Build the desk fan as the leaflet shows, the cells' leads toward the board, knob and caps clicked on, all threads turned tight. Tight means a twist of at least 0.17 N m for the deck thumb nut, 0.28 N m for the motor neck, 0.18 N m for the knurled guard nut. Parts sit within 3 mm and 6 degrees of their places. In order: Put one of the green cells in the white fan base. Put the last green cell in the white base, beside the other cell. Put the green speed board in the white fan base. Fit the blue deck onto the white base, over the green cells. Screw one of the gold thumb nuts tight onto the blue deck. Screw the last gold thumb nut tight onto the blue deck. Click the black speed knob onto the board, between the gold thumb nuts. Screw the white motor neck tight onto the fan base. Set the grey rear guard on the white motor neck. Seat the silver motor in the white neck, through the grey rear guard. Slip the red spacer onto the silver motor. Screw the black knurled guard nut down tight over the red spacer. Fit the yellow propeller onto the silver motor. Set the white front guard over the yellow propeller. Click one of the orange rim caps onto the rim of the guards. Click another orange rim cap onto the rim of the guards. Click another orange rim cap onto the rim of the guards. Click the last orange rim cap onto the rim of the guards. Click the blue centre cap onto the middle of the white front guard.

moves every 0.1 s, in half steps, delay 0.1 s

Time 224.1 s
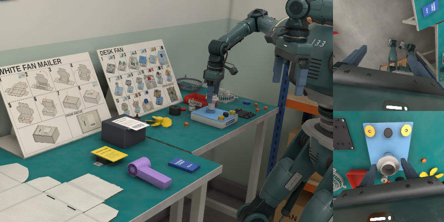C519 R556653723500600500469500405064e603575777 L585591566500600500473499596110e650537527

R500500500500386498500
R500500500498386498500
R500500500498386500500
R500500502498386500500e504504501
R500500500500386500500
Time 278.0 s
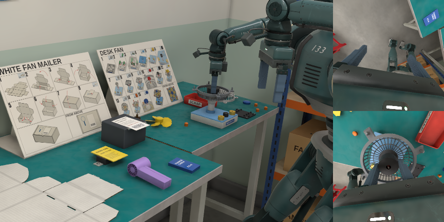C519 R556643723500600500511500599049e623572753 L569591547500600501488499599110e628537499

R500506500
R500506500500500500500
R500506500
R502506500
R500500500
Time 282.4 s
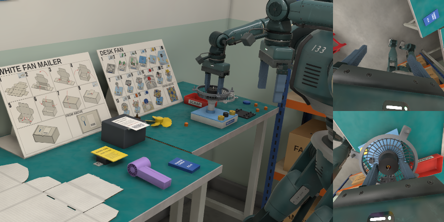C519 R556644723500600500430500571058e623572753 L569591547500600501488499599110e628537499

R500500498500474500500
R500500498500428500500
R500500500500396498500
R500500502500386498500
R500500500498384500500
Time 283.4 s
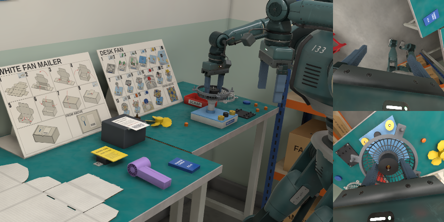C519 R556644723500600500428500431058e623572753 L569591547500600501488499599110e628537499

R500500500500384500500
R500498500498384500500
R500500500498384498500
R500500500500384500500
R500500500500386500500e500506500
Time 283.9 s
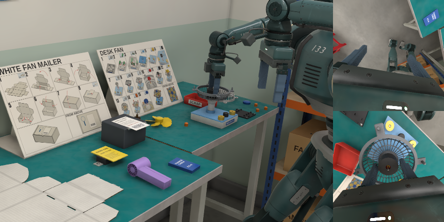C519 R556644723500600500530500404058e623571753 L569591547500600501488499599110e628537499

R500500500500386500500
R498500500500384498500
R500500500500384498500
R500500500498384498500
R500500500498384498500
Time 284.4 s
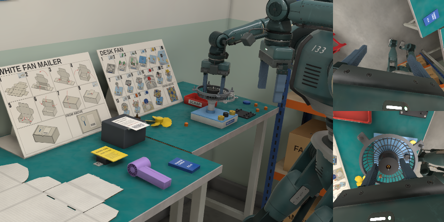C519 R556644723500600500598500482058e622572753 L569591547500600501488499599110e628537499

R500500500500384500500
R500500500500384500500
R500500500500384500500e500506500
R500500500500384498500
R500500500500384498500
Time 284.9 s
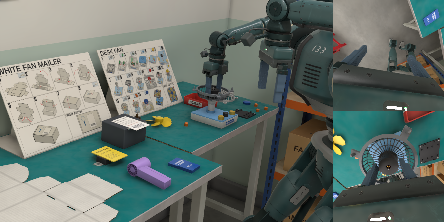C519 R556644723500600500551500586058e623572753 L569591547500600500488499599110e628537499

R500500500500386498500
R500500500500412500460
R500500500500456500460
R500500500500488500460
R500500500498500500460
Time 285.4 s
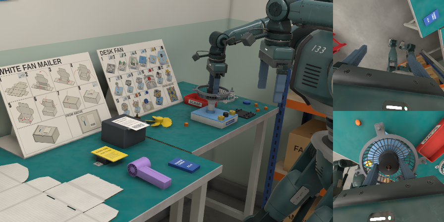C519 R556644723500600501481499598050e623571753 L569591547500600500488499599110e628537499

R500500500500502500490
R500500500500502500490
R500500500500526500490
R500500498500572500500
R500500500500606500500
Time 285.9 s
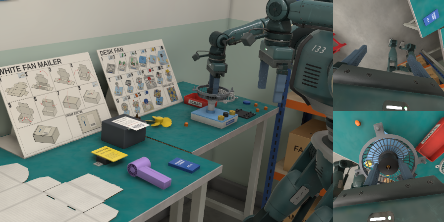C519 R556644723500600501488499599049e623571753 L569591547500600500488499599110e628537499

R500500500500614500500
R500500500500616502500e504504501
R500500500500616502500
R500500498500616502500
R500500498502616502500
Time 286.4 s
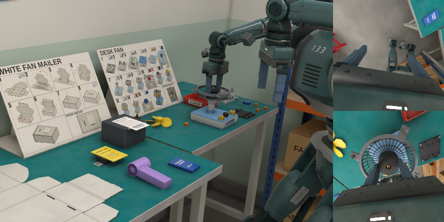C519 R556644723500600500580500560049e623572753 L569591547500600500488499599110e628537499

R500500500502616502500
R500500500500616502500
R500500500500616502500
R500500498500616502500
R500500498502616502500e502506502
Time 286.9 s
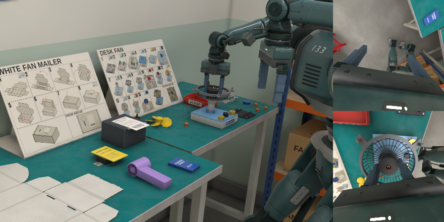C519 R556645723501600500590499456049e622571753 L569591547500600500488499599110e628537499

R500500500502616502500
R500500500502616502500
R500500500502614502500
R500500500504614501500
R500500500504616501500
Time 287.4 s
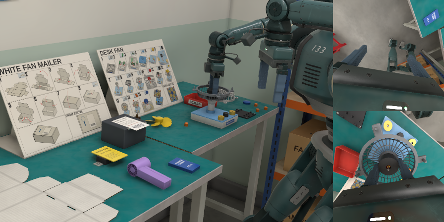C519 R556645723500600499502499400049e623571753 L569591547500600501488499599110e628537499

R500500500504616501500
R500500500504616499500
R500500500504616499500e496508501
R500500500502616500500
R500500500502616498500
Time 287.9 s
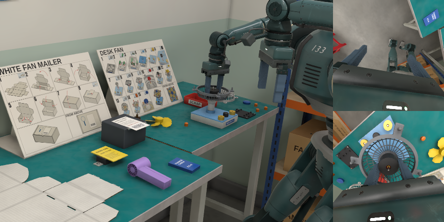C519 R556645723499600500412499452049e623571753 L569591547500600500488499599110e628537499

R500500500502618498500
R500500500502616498500
R500500500500616498500
R500500500500590498500
R500500500500542498500
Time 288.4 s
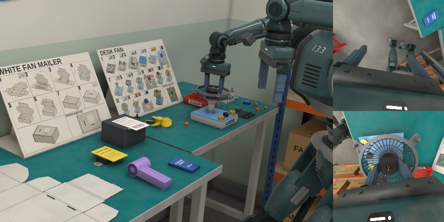C519 R556645723500600500418499557049e623571753 L569591547500600500488499599110e628537499

R500500500500510500500
hold
hold
R500500500500500498510
R500500500500500498509
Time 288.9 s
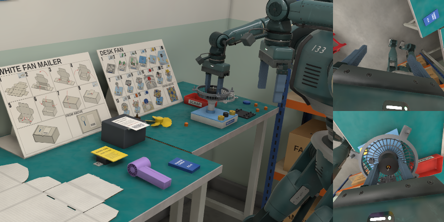C519 R556645723500600500430499571049e623571753 L569591547500600500488499599110e628537499

R500500498500500500500
hold
R500498500500474500500
R500500502500428500500e504506501
R500500500498396500500
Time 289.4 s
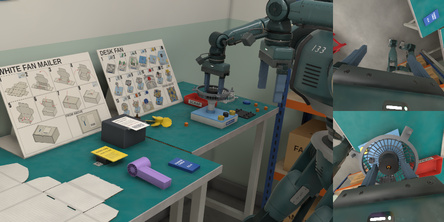C519 R556645723500600500424500565058e622571753 L569591547500600500488499599110e628537499

R500500498498384498500
R500500500500384498500
R500500500500384500500
R500500502500384500500
R500500500500384500500
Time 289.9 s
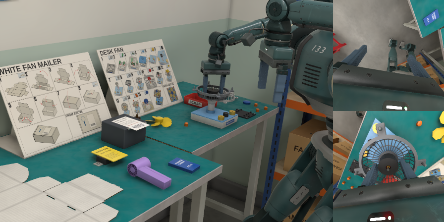C519 R556645723500600500405500467058e622572753 L569591547500600501488499599110e628537499

R500500500500384500500
R500500500500384498500
R500500500500384498500e502504502
R500500500498386500500
R500500500498386500500
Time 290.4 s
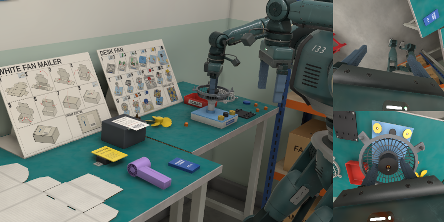C519 R556645723500600501486501401058e622572753 L569591547500600501488499599110e628537499

R500500500500384498500
R500500500500384498500
R500500500500384500500
R500500500500384500500e502508502
R500500500500384498500
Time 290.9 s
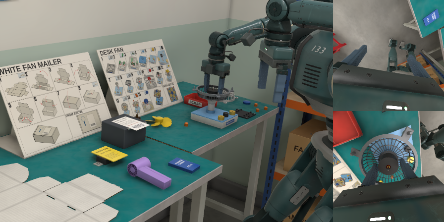C519 R556645723500600501588500452058e623572753 L569591547500600500488499599110e628537499

R500500500498386498500
R502502500500386498500
R500500500500384500500
R500500500498384500500
R500500500500384498500
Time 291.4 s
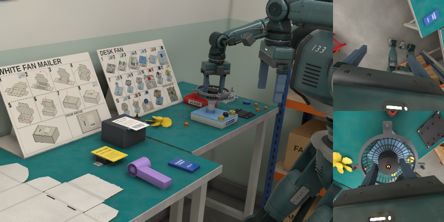C519 R556645723500600501589500546058e623572753 L569591547500600500488499599110e628537499

R500500500500384498500
R500500500500384498500
R500498500500384500500
R500500500500410500460
R500500500500458500460
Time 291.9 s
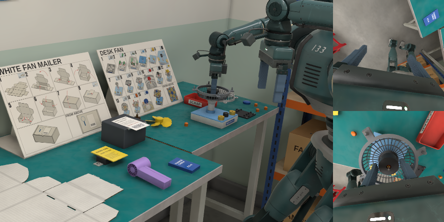C519 R556645723500600501499499600058e622571753 L569591547500600500488499599110e628537499

R500500500500490500460
R500500500500500500460
R500500500500500500490
R500500500500500498490
R500500498500526500490e502506502
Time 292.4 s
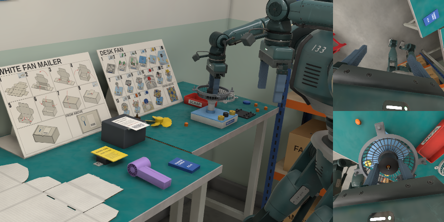C519 R556645723500600501480499598049e622571753 L569591547500600501488499599110e628537499

R500500498500574500500
R500500498500606500500
R500500500500614502500
R500500500500616502500
R500500500500616502500
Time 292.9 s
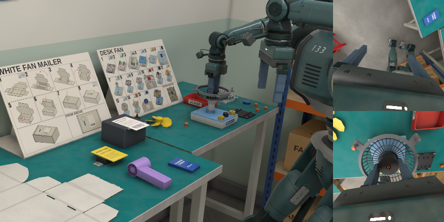C519 R556645723500600500556500583049e622571753 L569591547500600501488499599110e628537499

R500500500502616502500e502508502
R500500500502616502500
R500500500502616502500
R500500500502616502500
R500500500502616502500
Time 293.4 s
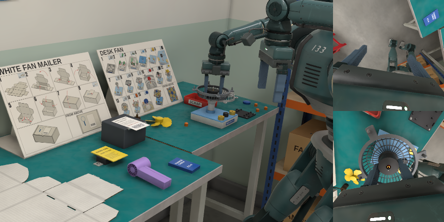C519 R556645723500600500599500487049e622572753 L569591547500600500488500599110e628537499

R500500500500614502500
R500500500502616502500
R500500500502616502500
R500500500502616502500
R500500500502616502500
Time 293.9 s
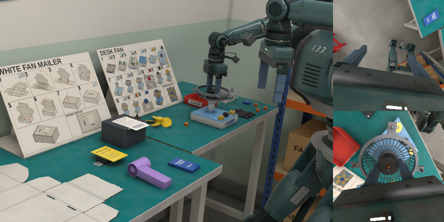C519 R556645723501600499534499406049e622572753 L569591547500600500488500599110e628537499

R500500500504616501500
R500500500504616501500e502508502
R502500500504616501500
R502500500504616499500
R502500500504616499500
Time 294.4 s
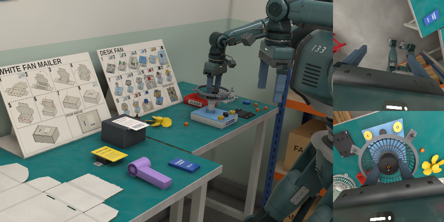C519 R556645723499600499432499427049e623572753 L569591547500600500488500599110e628537499

R502500500503616497500
R502500500502616498500
R502500500502616498500
R500500498500614498500
R500500498500616498500
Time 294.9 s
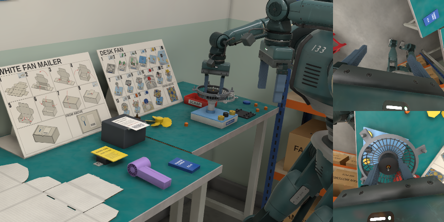C519 R556645723499600500404499527049e623571753 L569591547500600500488499599110e628537499

R500500498500590498500
R500500498500544498500
hold
hold
R500498498500498500510
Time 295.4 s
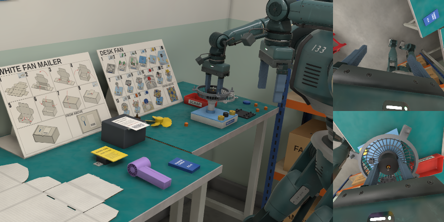C519 R556645723500600501430500572049e622571753 L569591547500600500488500599110e628537499

R500498498500498500509
R500500500
hold
R500500502500492498500
R500500502500452498500e502506502
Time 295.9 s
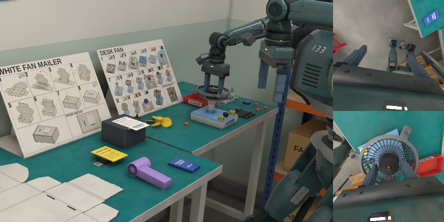C519 R556645723500600501429500571058e622571753 L569591547500600500488499599110e628537499

R500500500498408500500
R500500500498386500500
R502500500500382498500
R500500500500382498500
R498500500500384500500
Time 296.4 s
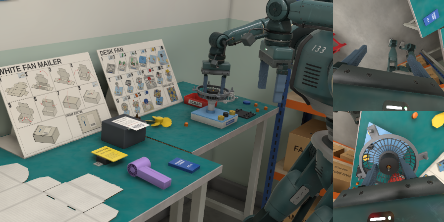C519 R556645723501600500403501476058e622572753 L569591547500600501488499599110e628537499

R500500500500384500500
R502500500500384500500e502502500
R500500500498384498500
R500500500498384498500
R500500500500382500500
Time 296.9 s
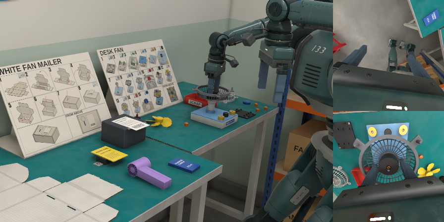C519 R556645723501600500466500406058e623572753 L569591547500600501488499599110e628537499

R500500500500390500460
R500500500500432500460
R500500500500476500460
R500500500500496500490
R500500500500508500490
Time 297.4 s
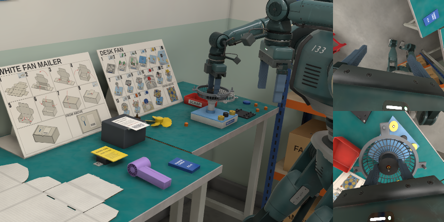C519 R556645723500600501530501404049e622571753 L569591547500600500488499599110e628537499

R500500500500544500490
R500500500500580500500e502506502
R500500500500596502500
R500500500500600502500
R500500500500600502500
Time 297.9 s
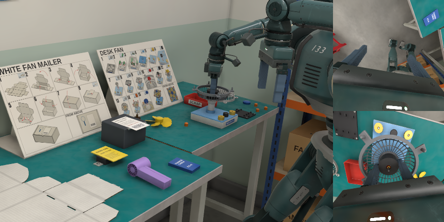C519 R556645723500600500461500408049e623572753 L569591547500600500488499599110e628537499

R500500500500600502500
R500500500502602502500
R500500500502600502500
R500500500502600502500
R500500502502594502500
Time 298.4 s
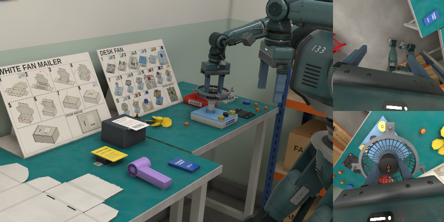C519 R556645723500600500402500478049e622571753 L569591547500600500488499599110e628537499

R500502502502566500500e505506503
R500502502502536500500
R500502502502524500500
R500502502502520500500
R500502502502520500500
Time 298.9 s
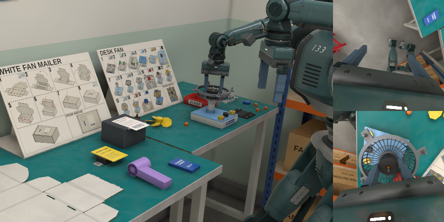C519 R556645723500600500401500516049e622572753 L569591547500600501488499599110e628537499

R500502502502520500500
R500502502502520500500
R500502502502518500500
R500502502502512500500
hold
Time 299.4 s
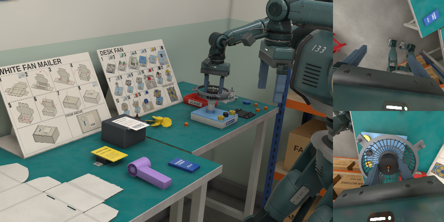C519 R556645723500600500405500532049e622572753 L569591547500600501488499599110e628537499

hold
R500500502
R500498502502502500510
R500496502
hold
hold
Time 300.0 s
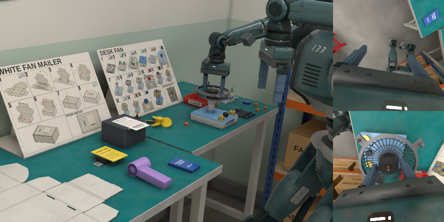C519 R556645723500600500406500534059e623572753 L569591547500600501488499599110e628537499

R500498498
R502482498
R498462498
R482448492
R463448482500502500487
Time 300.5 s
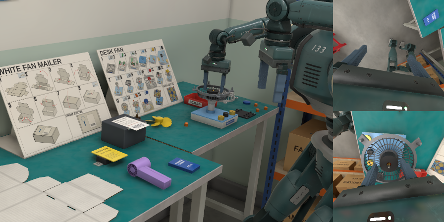C519 R555639723500600501406500534059e622572753 L569591547500600500488499599110e628537499

R434466470
R409490461
R401520459500502500500
R402544464
R409562469500502502500
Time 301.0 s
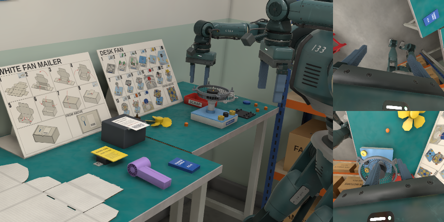C519 R534636713501600500406501535046e597589748 L569591547500600500488500599110e628537499

R414570474500504502500
R418576473
R420576473500502502500
R428568473502502502500
R439556475e449522454
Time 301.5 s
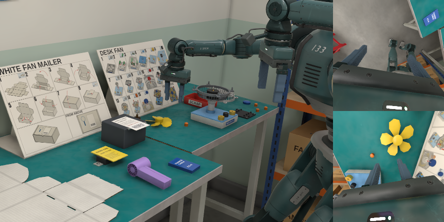C519 R512655705501600500408501538046e578602735 L569591547500600500488500599110e628537499

R454540479e464514465
R470526486
R486512493
R496504499
hold
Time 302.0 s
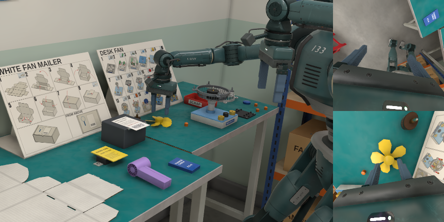C519 R503663701501600500408500538046e572604729 L569591547500600501488499599110e628537499

hold
R500516500
R500532500
R500536500
R500528500
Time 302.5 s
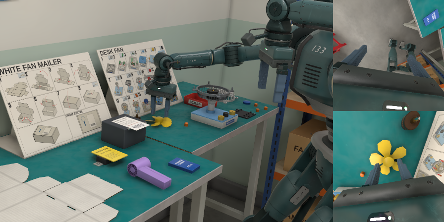C519 R503666701500600500408500538046e572606729 L569591547500600500488499599110e628537499

R500516500
hold
hold
R500500500498500500460
R500500500498500500460
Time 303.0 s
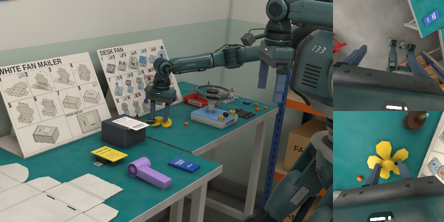C519 R503670701500600500408500538046e572607728 L569591547500600500488499599110e628537499

R500500502500500500460
R500498500500500500465
hold
hold
R500500500
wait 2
R500488500
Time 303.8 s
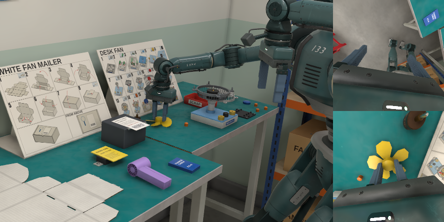C519 R503670701500600500408500538030e573607728 L569591547500600501488499599110e628537499

R502472500
R512440499500490500500
R527412500500480500500
R543396501500482500500
R558394502500488498500
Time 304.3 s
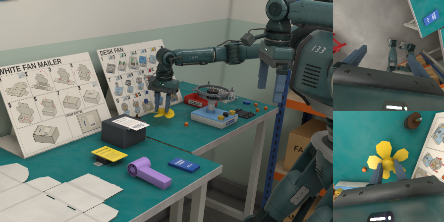C519 R507655701499600500404499530030e576600734 L569591547500600501488499599110e628537499

R568398503500490498500
R579408505500488498500
R593424512500486498500
R605440522500486498500
R609462537500484498500
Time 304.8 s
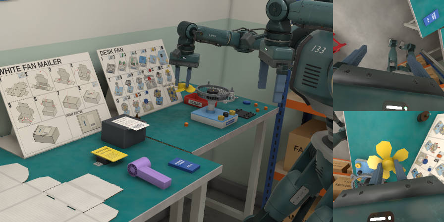C519 R525632703499600500402499519030e587592744 L569591547500600501488499599110e628537499

R608480552499482496500
R596502554497484497500
R581520550498488498500
R557526536
R538522522500498500500
